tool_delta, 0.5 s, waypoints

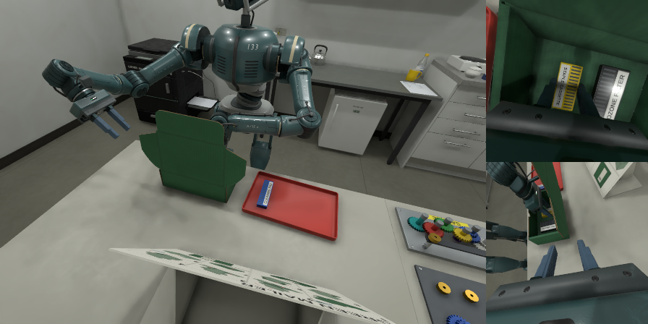R -357 378 592, 68 71 -21, -29 0 -96, 40. L -73 566 591, -7 95 -29, -96 2 29, 39. Base. Camera 1387, 4 63 77, 100 -6 0

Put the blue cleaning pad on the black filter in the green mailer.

R500500500 L500499501500499500519 B500500500
